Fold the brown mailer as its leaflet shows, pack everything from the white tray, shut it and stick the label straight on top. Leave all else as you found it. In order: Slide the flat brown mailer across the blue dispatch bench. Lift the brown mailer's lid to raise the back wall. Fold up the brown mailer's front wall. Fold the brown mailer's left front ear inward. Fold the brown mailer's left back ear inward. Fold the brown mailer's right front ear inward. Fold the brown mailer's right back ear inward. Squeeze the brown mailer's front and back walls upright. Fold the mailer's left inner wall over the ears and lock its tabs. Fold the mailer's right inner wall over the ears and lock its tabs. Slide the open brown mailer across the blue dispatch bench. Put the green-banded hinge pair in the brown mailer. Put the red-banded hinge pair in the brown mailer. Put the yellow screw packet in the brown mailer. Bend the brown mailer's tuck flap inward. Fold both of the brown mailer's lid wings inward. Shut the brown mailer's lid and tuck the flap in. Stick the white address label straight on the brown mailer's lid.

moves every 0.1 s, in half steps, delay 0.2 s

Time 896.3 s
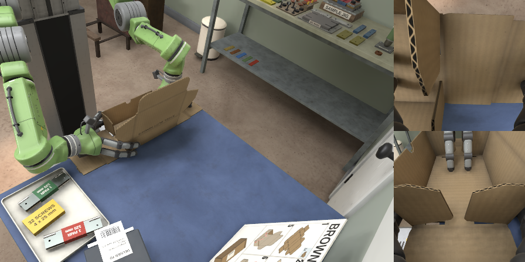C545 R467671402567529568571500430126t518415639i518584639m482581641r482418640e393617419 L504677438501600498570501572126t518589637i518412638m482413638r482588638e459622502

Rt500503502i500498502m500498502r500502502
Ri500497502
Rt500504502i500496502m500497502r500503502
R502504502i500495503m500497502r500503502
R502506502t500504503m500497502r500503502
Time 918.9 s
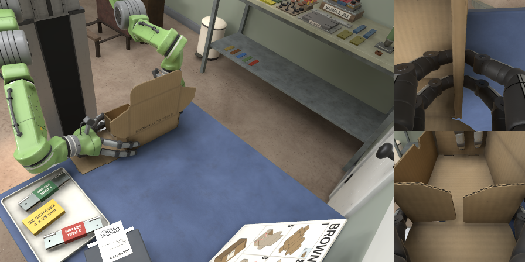C545 R467672402568529567570500429126t519421644i518578644m482576645r482423645e392620422 L505670430507599492573500568005t518510644i518489644m482489644r482510644e459619500

Rt500501501 Lt500491496i500514494m500517492r500483492
Lt500490495i500515493m500518491r500482491
Li500516493m500519491r500480490
Lt500489494i500517492m500520490r500479489
Rt499502501 L500502502t500488494i500518491m500521489r500478488
Ri500499501 L500506502t500491496i500514494m500517492r500483492
Lt500497499i500505498m500506498r500494498
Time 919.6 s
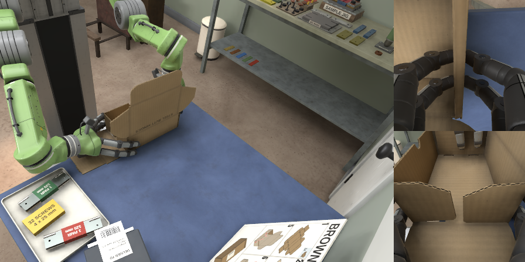C545 R467672402568529567570500429126t519421644i518578645m482576645r482423645e392620422 L505670430507599492573500568004t518509644i518489643m482490644r482510644e459619500

Ri500498501 Lt500501500i500499500m500499500r500501500
Lt500501500i500499500m500499500r500501500
Ri500497501 Lt500502500i500498500m500498500r500502500
Rt501502501 Lt500502500i500498500m500498500r500502500
Lt500507501i500494501m500494501r500507501
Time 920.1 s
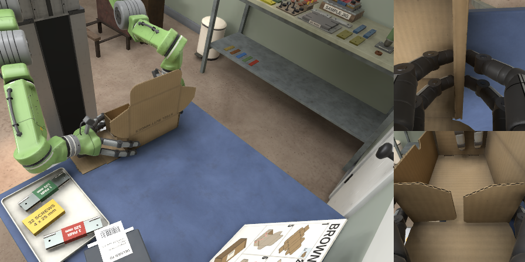C545 R467672402568529567570500429126t518422645i518578645m482576645r482423645e392620421 L505671430507599492573500568007t518511644i518488644m482488644r482511644e459619500

Lt500511501i500487501m500487501r500513501
Lt500510501i500485502m500486501r500511501
Lt500507501i500487502m500491501r500507501
L499494504i500491502m500497501
Rt500500499 L499468504504500502500t500502501
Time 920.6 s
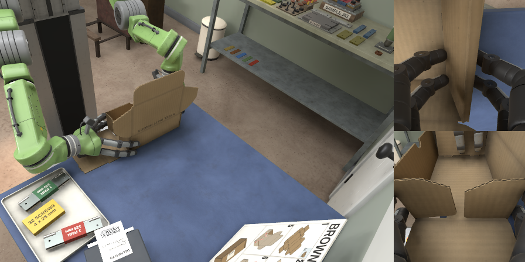C545 R467672402568529567570500429126t519423645i518577645m482576645r482423645e392620422 L505671430507599492573500568031t518522645i518475645m482476646r482523646e459620500

L497438506505500505500i500503500
L499424506507498507500i500506499m500502500
L499432506507498507500t500497499m500506499r500494499
Rt500500501 L501454506t500492498i500511497m500512497r500487497
L503476510504500502500t500489497i500513497m500514496r500484496
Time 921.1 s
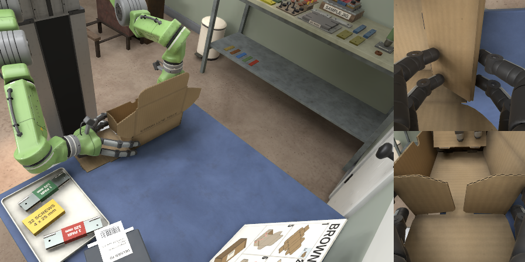C545 R467672402568529567570500429126t519422644i518577645m482576645r482423645e392620422 L505661431504600495573500568040t518526647i518470647m482473647r482526647e461614498

L511494524505500505500t500503501i500500501m500496501r500505501
Ri500499500 L518500531505500505500i500494503
Rt500502501i500499500 L513502524
Ri500500499 L507502511i500495501
Ri500501500 Lt500501500
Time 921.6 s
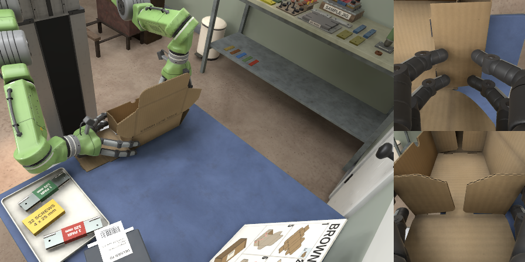C545 R467672402568529567570500429126t519421644i518576645m482576645r482423645e392620422 L507655435500600499573500568030t518523646i518477646m482478646r482521646e463609497

hold
Rt499502500i500500501 L498498502
Ri500498501
L501500504496500503500t500503500i500497500m500496500r500503500
Ri500497501 L505504505485498508500i500498500
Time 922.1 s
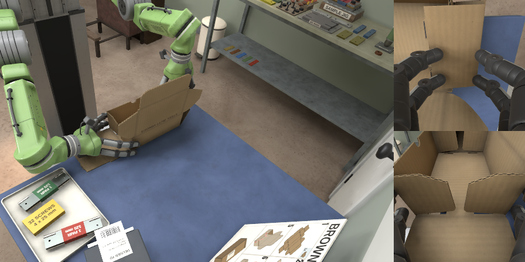C545 R467672402568529567570500429126t518422645i518579644m482576645r482423645e392620422 L508655436500600500573500568037t518526646i518473647m482474646r482526646e463609497

L507506507476498511500t500505500i500496499m500495500r500505500
L509508509474498513500t500505500i500495499m500496500r500505500
Rt501501500i500497501 L509508509474498513500t500505500i500494500m500496500r500505500
Rt501501501 L509508507474498513500t500505500i500495500m500495500r500505500
Rt501502501 L509508507474498513500t500504500i500495500m500495500r500505500
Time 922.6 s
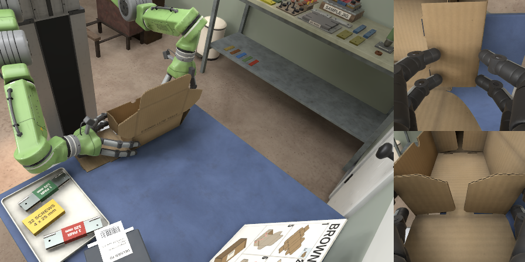C545 R467672402568529567570500429126t518423644i518578645m482576645r482423645e392620422 L509657436493599487572514568046t518531646i518469646m482469647r482530647e464611502

L509508507474496513500t500505500i500495500m500494500r500506500
Rt500503501 L505506505476496511500t500499500i500500501m500499500r500501500
Ri500498501 L500506502482498512500t500498500i500502500m500501500r500499500
Rt500503501 L493504495t500495500i500505500m500505500r500495500
Rt500503501 L485502488502500498500t500496500i500505500m500505500r500495500
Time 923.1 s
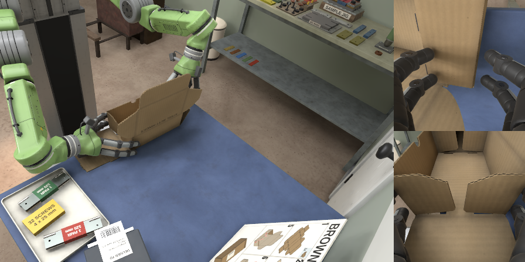C545 R467672402568529567570500429126t519423645i518577645m482576645r482423645e392620422 L511659437483592465567537564059t518537646i518462647m482463647r482537646e464615508

Rt500503502 L482500484509500489500t500495500i500505500m500505500r500495500
Rt500503502 L478500483512500487500t500501500i500505500m500505500r500495500
R501498504t500504502i500497502 L478502485509500489500i500505500m500505500r500495500
R507498509500502500500 L480504485509500489500i500505500m500505500r500499500
R511498511t500503501 L485506488i500505500m500505500r500501500
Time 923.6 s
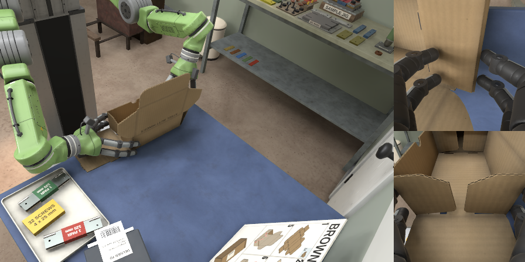C545 R467672402568529567570500429126t519425646i518577645m482576645r482423645e392620421 L508659434485593467568534565047t518532647i518468647m482469647r482531647e462616507

R513498512500504500500 L493504495502500496500t500494499i500508498m500508498r500491498
R511498509e496526518 Lt500481495i500524491m500524491r500473491e503510494
Rt500501500 Lt500470490i500537482m500536482r500459482
R501498506 Lt500473489i500534482m500533482r500460480
L496498499t500486495i500512495m500515493r500475489
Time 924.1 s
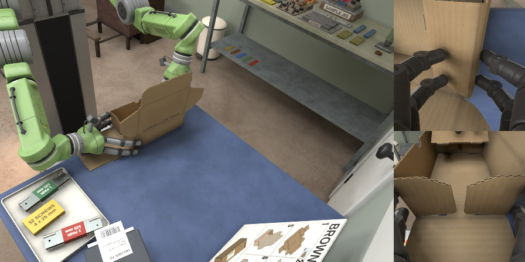C545 R470672404569529566569500428126t518425646i518578645m482576645r482423645e391622424 L505661432490595471569527567031t518527645i518481644m482482644r482525645e461617506

Rt500504502i500496501 Lt500497500i500499502m500507498r500488497
Lt500504502i500491505m500499501r500497500
Ri500496501 L496500501t500508502i500485505m500493502r500504501
R500498502498496500500t500505502 L494502503500498500500t500509502i500485505m500491503r500506502
R498498500498494500500 L491504507502496498500t500507501i500491501m500489503r500505501
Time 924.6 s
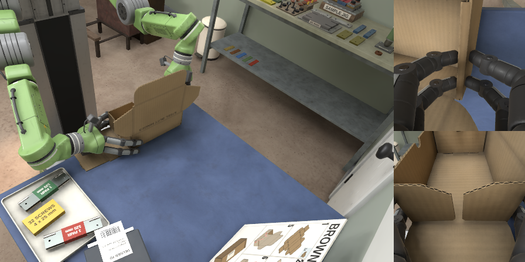C545 R470671404569529566569500428126t518424645i518577645m482576645r482423645e391624425 L505660432491595471570527567010t518518644i518492642m482491641r482515643e461617506

R496500498500494502500 L491504507502496498500t500501502i500494502m500489504r500505502
R496502498500494502500t500502501i500498501 L491506509502496498500r500505502
R496500498500494500500t500501500 L491506509502496498500i500497501r500504502
R496498499i500499501 L493506507505498495500r500501501
R496498501498498500500t501500500 L494506503511500489500t500498500i500499500
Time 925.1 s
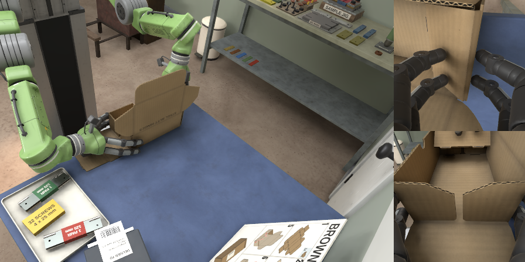C545 R469672404566529569572500431126t518427647i518576645m482576645r482423645e392623422 L504662433492596472568526569034t518526646i518476646m482477646r482524646e459618507

Ri500499501 L496506501516500486500
L496506499516500484500r500499499
L498506500516500484500i500501500
Rt499500500 L498506500516500484500
L498506500514500488500
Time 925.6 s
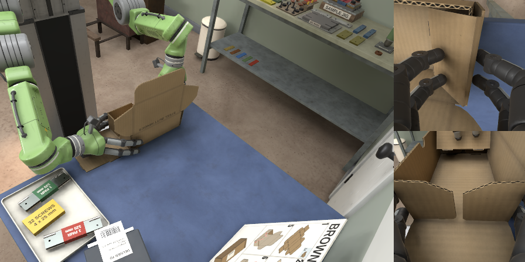C545 R469672403565529570573500432126t519426646i518577645m482576645r482423645e393623421 L503664433501598482569512571034t518524647i518474647m482476647r482525647e457618506

L498504502507500493500
Ri500499500 L500500502t500501500
Li500501500
Li500502500
hold
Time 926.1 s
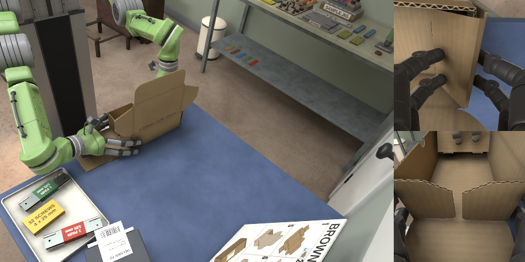C545 R469672403565529570573500432126t518426646i518576645m482576645r482423645e393623421 L503665433510599491570500572034t518524647i518475647m482476647r482524646e457618504

hold
L500498502486500486500
L499496504474498470500
L497494508466498463500
L497492506466498463500
Ri500501500 L499494504466500463500
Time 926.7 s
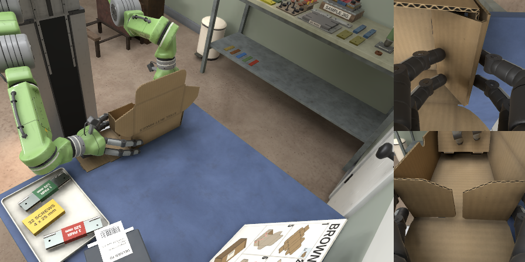C545 R469672403565529570573500432126t518426646i518576645m482576645r482423645e393623421 L503664433519597482569500572033t518525647i518475647m482476647r482524646e453622509

Rt501500500 L499496504465500461500t500499500
L499496504465498461500
Ri500499501 L499496504464498463500
Ri500498501 L500494502466498463500
L500496502468500464500m500503500r500498500
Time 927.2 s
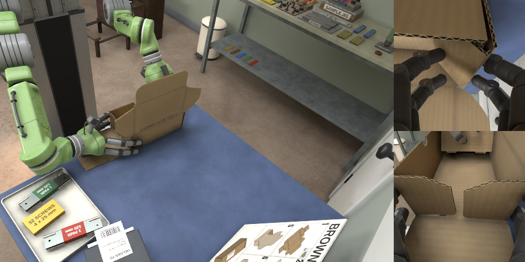C545 R469672403565529570573500432126t519426646i518578645m482576645r482423645e393623421 L504662433547577456568500573033t518525647i518476647m482476647r482524646e441631528

Rt499500500 L500498502479500475500t500494498i500507498m500507498r500494499
Ri500498500 Lt500483494i500522492m500521492r500479493
L500498502496500498500t500474489i500535484m500533484r500467485
L500500502t500476489i500531484m500529485r500471485
Ri500498501 L501500504t500481490i500521489
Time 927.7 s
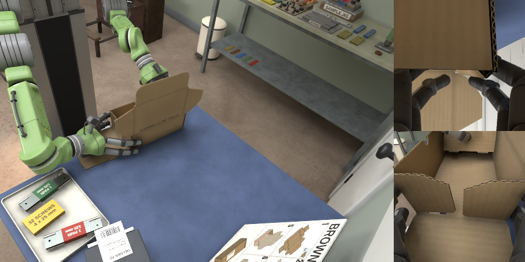C545 R469672404565529570573500432126t518425646i518577645m482576645r482423645e393623421 L505661433563553443567499574023t518520646i518482645m482484644r482517644e437635540

Lt500480490i500521489m500521488r500478487
Lt500483491i500518490m500518490r500481489
L499498504t500484494i500516494m500515494r500484493
L501498504t500491498i500507499m500507499r500493499
Lt500492498i500506499m500505499r500494499
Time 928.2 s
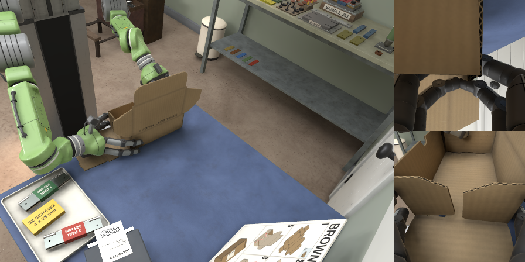C545 R469672403565529570573500432126t518424645i518577644m482576645r482423645e393623421 L505661433563553443568500574003t518512643i518493641m482496640r482506640e436635540

L500500502i500508497m500506498r500493497
Rt501502501 Lt500489496i500512496m500509496r500490496
hold
Ri500497502
Lt500488495i500513495m500511496r500489495
hold
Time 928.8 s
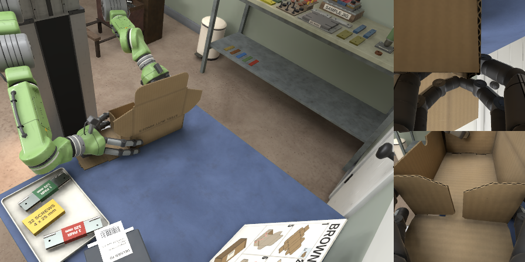C545 R469672403565529570573500432126t519424645i518577645m482576645r482423645e393623421 L506661434563553443568500574004t518511645i518491644m482495642r482506643e436635541

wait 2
L493498505500496500500
Rt499502500i500496501 L487498508500492500500
L480500512500488502500
L476500513500486500500t500484492i500517492m500515492r500484492
Rt500503502i500498501 L476498511500488500500t500481490i500521490m500519489r500480489
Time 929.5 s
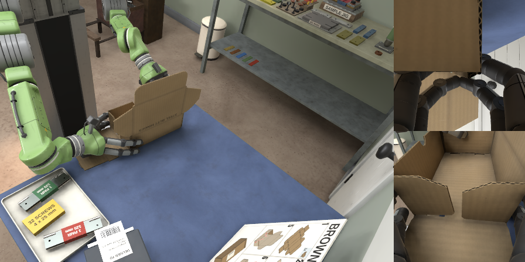C545 R469672403565529570573500432126t518423645i518576645m482576645r482423645e393623421 L504661435565553445565500576004t518512646i518492644m482495643r482507643e436635541

Rt500504502 L483498508500490500500t500484492i500517492m500515492r500484492
L489498505t500480490i500520490m500518490r500480490
Rt501506503i500499501 Lt500477487i500523487m500522486r500477486
Lt500474485i500527484m500526483r500473483
Rt501506503 Lt501472483i500530481m500529480r500470480
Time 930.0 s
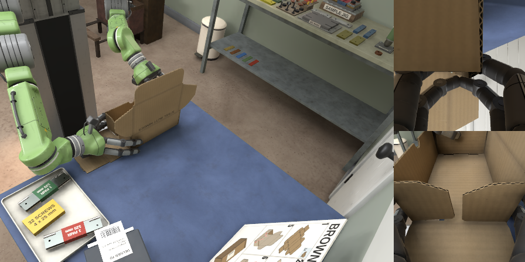C545 R469672403564529571574500433126t518422644i518576645m482576645r482423645e393623421 L500661437569553451559500581003t518512646i518493644m482496643r482506643e438635542

Rt500505503m500499501r500503502 Lt501473484m500528481
Rt500506503i500493503m500497502r500505502 Lt500476486i500526485m500525484r500474484
Rt500511504i500484505m500488504r500514504 L500500500500500502500t500478488i500523488m500522487r500477486
Rt500516505i500478506m500482505r500519505 L500500502502500502500t500479488i500521489m500520488r500479487
Rt500512504i500485505m500490503r500510503 L500500502504500502500t500480489i500519490m500519489r500480488
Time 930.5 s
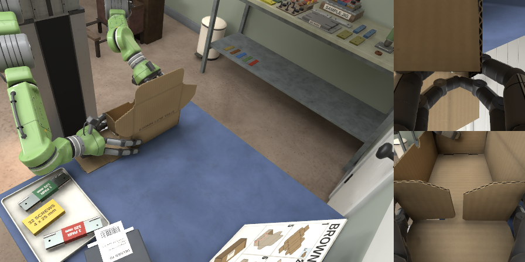C545 R469672403564529571574500433126t518422645i518576646m482575646r482426646e393622420 L500661437569553451559499581003t518512646i518493644m482496642r482506643e438635543

Rt500506502i500495502m500497501r500505502 L500500500505500507500t500481490i500518491m500518490r500481490
Rt501500500i500499501m500501500r500502501 L500502498509500511500m500517490r500482490
Rt501499500i500500501m500503499r500501500 L502504498511500511500i500517492m500517491
Rt500499500i500501500m500503499r500499500 L500506498513500512500m500516491r500482490
R502500502500500500500t500499500m500503499 L502510498512500514500t500482491i500516492r500483491
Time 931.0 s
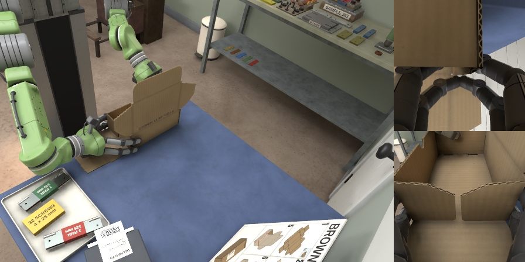C545 R469672403565529570574500432126t518427647i518572647m482570648r482429647e393623421 L501661437566559453559498581003t518512646i518493644m482496642r482506643e438634540

Ri500499500m500504498r500499500 L502514498512500514500m500515492
Rr500498499 L502516498512500514500m500514494
Ri500499500m500503499 L502520498512500514500i500516493
Rt500501500m500502499r500498499 Li500515493
Lt500482491i500519489
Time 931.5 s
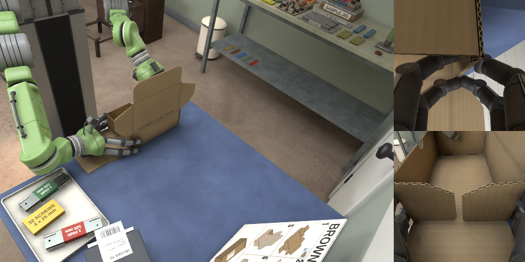C545 R469672404565529571574500432126t518425646i518575646m482575646r482427646e393623420 L501662437561568459559496581004t518513646i518493644m482497640r482507644e439633535

Ri500499501
Rm500501500r500499500
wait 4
R504500501t500499500
R504502499
hold
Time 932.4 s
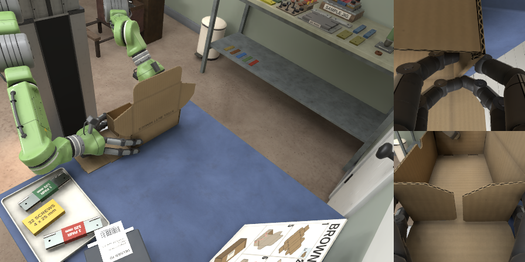C545 R469672404565529570574500432126t518425646i518576646m482577645r482424646e393623421 L501662436560570460559496581003t518513646i518494644m482498639r482507644e440633533

Rt500503501i500498501m500499500r500501500
hold
Ri500497500m500498500r500502500
Rt500503501i500496501m500497501r500502501 L502518502502500502500t500483492i500517490m500511496r500483491
Rm500499501 L499514504495502493500
Rt500502501i500499501r500499500 L497508506490502487500i500516491m500510497r500484492
Rm500501500 L495502505486504482500t500484493
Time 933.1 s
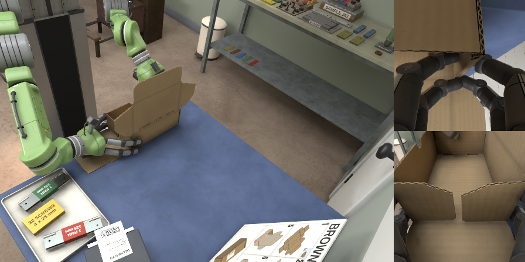C545 R469672403565529571574500432126t518425646i518573646m482574646r482427646e394623420 L501662436560568459559496581003t518513646i518494644m482498640r482507644e440633533

Rt500501501i500501500m500502499 L496500503490506485500t500485493
Rr500499499 L496498501500512488500
L498498500507516491500
L498500500509518491500t500488494i500513493m500508497r500488493
Rr500499500 L498500500509512495500t500493497i500507497m500501500r500494497
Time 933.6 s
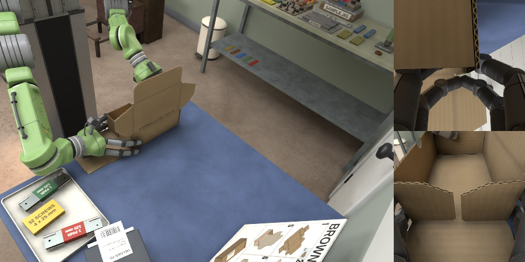C545 R469672403565529571574500433126t518424646i518575646m482576645r482426646e394623420 L500661437566557451564493577003t518512646i518493644m482497641r482508644e438634541

L498502500510506503500t500494498i500505498m500499501r500497498
Rm500501500 L500504500511500507500r500496498
Rt500503501i500497501m500498501r500502501 L502506498513500510500
Rt500504501i500496501m500496501r500504501 L500510498513498510500t500492497i500508497m500504499r500494498
Rt500504502i500495502m500495502r500504502 L500514498513498512500t500491496i500511495m500506498r500492497
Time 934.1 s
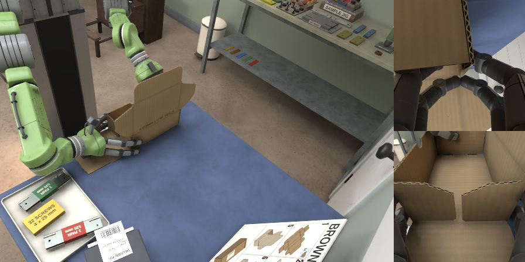C545 R469672403565529571574500433126t518424646i518575646m482577645r482424646e394623420 L500662436562562452569487572005t519513646i518492645m482495643r482508644e438633540

Rt500503501m500498501r500502501 L500520500515498512500t500489495i500512494m500508496r500489496
Rt500502501i500497501 L502524498515500512500t499487494i500514493m500509495r500487495
Rm500501500r500499500 L500528500513500510500t499486494i500516492m500511495r500485495
Rt500501500i501497501m500502499 Lt499486493i500518491m500511494r500485495
Ri501498501r500499499 Lt500485493m500512494r500484495
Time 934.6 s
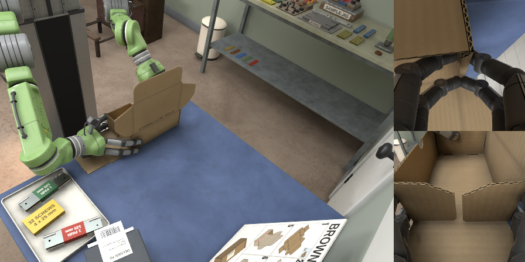C545 R469672403565529571574500433126t518426646i518574646m482573647r482428647e394623420 L501662436558570459569485571004t519512646i518491645m482497642r482508642e439632534

hold
R502500500r500499499
Rm500501500
Rt500500501
L498524500503500504500t499488495i500515493m500508497r500488498
L498520502500500500500t499490496i500512495m500506498r500491499
L498516504497500496500t500492497i500510496m500504499r500493500
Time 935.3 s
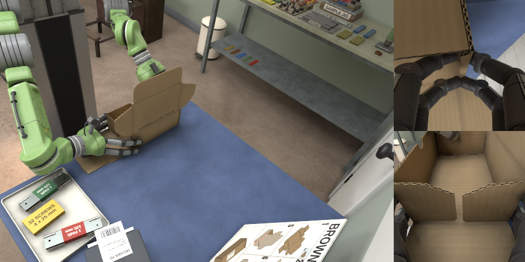C545 R469672404565529571574500432126t518426646i518575646m482576646r482426646e394623420 L501662436558570459569485571004t519511646i518491645m482497642r482508641e440632533

L498512504495500493500t500492497i500509496m500503499r500494500
L499508504493500493500t500493497i500507497m500502499r500495500
Rr500499500 L499502504491500493500m500502499r500496499
L499500504493500495500t500494497i500506497m500502499r500497499
L500500502496500498500m500502499
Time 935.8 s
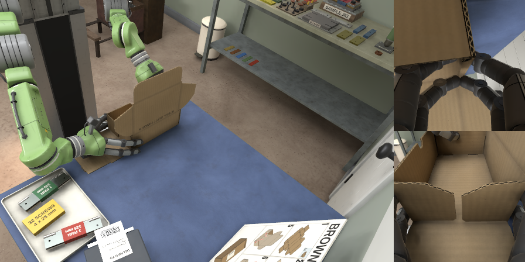C545 R469672403565529571574500432126t518424646i518574646m482576646r482426646e394623420 L501662436562564456568484572005t519512646i518491645m482495644r482507643e439633537

Lt500495498i500505498
Lt500497499i500502500m500499501r500501501
Li500501500m500498501r500502501
L500500502500502498500t500496499i500503499m500499500r500500501
L498500502503508494500i500504498m500501499r500498499
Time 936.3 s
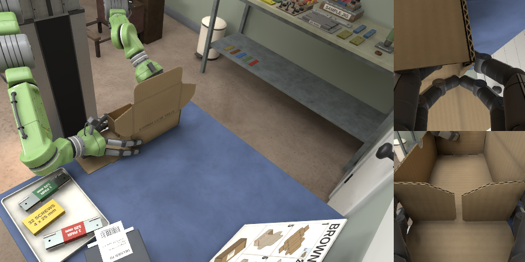C545 R469672403565529571574500432126t518424646i518574646m482576646r482425646e394623420 L501662436564561454567485573006t519512646i518490645m482493644r482508644e438633539

L498500502503514490500t500495498i500506498m500502499r500497499
L498500502505516489500t500494498
L498502502507512493500m500502500
L500504500508506501500t499494498i500508497m500504499r500497499
L502506500509502505500t499493497i500510496m500506498r500495498
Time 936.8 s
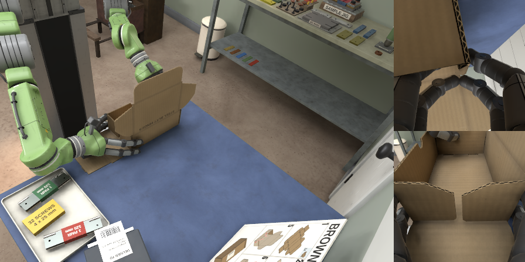C545 R469672403565529571574500433126t518424646i518574646m482576646r482425646e394623420 L500661436563559450572478566006t519512646i518490645m482493644r482507644e437633541

L502508500511500507500t499492496i500511495m500507497r500493497
L502512500511500509500t500491496i500513495m500508497r500491497
L500516500513500510500t500490496i500515494m500509496r500490497
L500522498513500510500i500516493r500490497
L502528498515500510500t499489496i500517492m500509496
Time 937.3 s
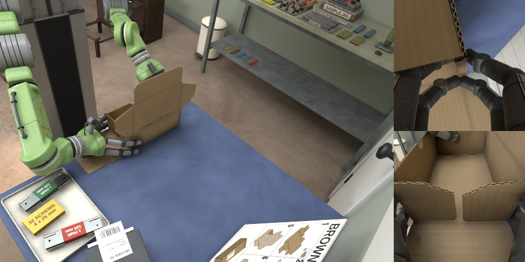C545 R469672403565529571574500432126t518424646i518575646m482576646r482425646e394623420 L501662436560565454574477563005t519511646i518490646m482495644r482507643e438633537

L502530500513502510500t499489495i500516493r500489497
L500530500
hold
hold
L500526502500496502500t500490496i500514494m500507497r500491499
L499520504494494499500t500491497i500512495m500505498r500493500
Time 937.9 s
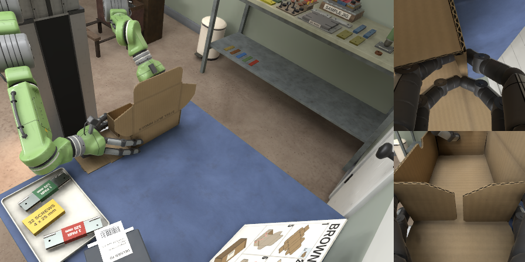C545 R469672404565529570574500432126t518424646i518575646m482576646r482425646e394623420 L501662436557570457575476562005t518511646i518490646m482496644r482508642e439632534

L499514504492494497500t500492497i500511495m500504498r500494500
L499510504490494497500t500492497i500510496r500495500
L501504506489492495500i500509496m500504498r500496499
L499500506489492495500t500493497i500508496m500504498r500497499
L499498504492496497500r500497499
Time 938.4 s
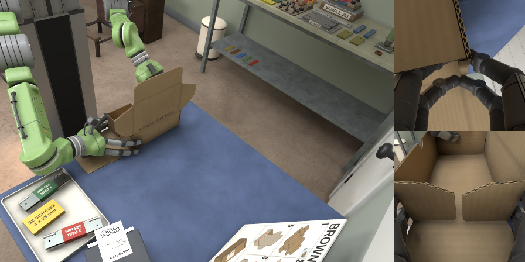C545 R469672403565529570574500432126t518424646i518575646m482576646r482425646e394623420 L501662436562564455571478567005t519511647i518490646m482494644r482506644e439633537

Lt500494497i500508497m500504499r500497499
L500498502498500500500t500495498i500507498m500502500r500498500
Lt500497499i500504499m500499500r500501501
hold
Ri500499501 Lt500495498i500507497m500502499r500498499
Rt500501500i500499500 Lt500490496i500513494m500509496r500492496
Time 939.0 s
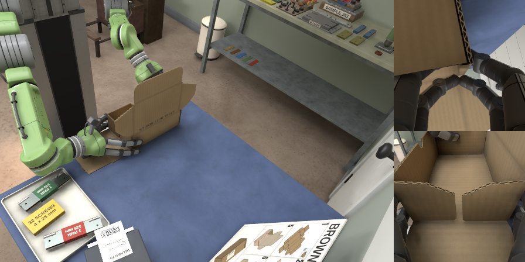C545 R469672403565529571574500432126t518424646i518575646m482576646r482425646e394623420 L501662436565560453569480570006t518512647i518489646m482493645r482508645e438633539

Rt500499500i500500499m500501500r500499500 Lt500486493i500520490m500516492r500485492
Rt500498499i500501499m500502499r500498499 Lt500486493
Rt500498499i500503499m500502499r500498499 Lt500485493i500520490m500515492r500485492
Rt500498498i500503499m500503498r500497498 Lr500485493
Rt500494496i500506497m500506496r500494496
Rt500490493i500511493m500511493r500489493
Rt500487491i500514491m500513491r500486491
Rt500491493i500510493r500490493
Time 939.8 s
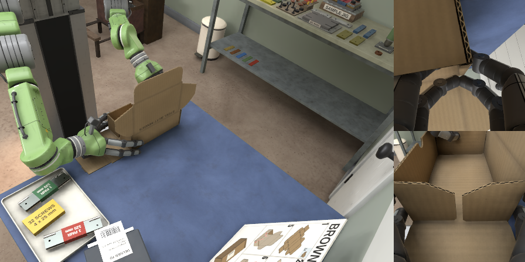C545 R469672403565529571574500432126t518420644i518579644m482579644r482421644e394623420 L501662436565560453569480570004t518510646i518490646m482495644r482506644e438633539

Rm500505496
Rt500499499
hold
Ri500500499
hold
hold
